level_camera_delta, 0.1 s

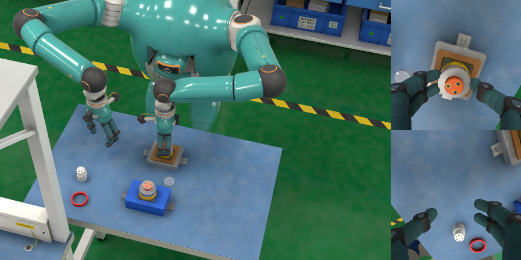R -238 1356 1198, 1 100 1, 79 0 -61, 54, tips 0 -36 146, 12 35 147, -12 35 147. L -43 1401 1205, 0 100 -1, 3 1 100, 40, tips 0 28 145, 12 -30 146, -12 -30 146. Base. Camera 2263, 3 74 67, 100 -4 0

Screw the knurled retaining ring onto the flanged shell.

R500500500500500500501t500500500i500500500m500500500 L501501500500553500485t500479493i500516496m500516496 B500500500
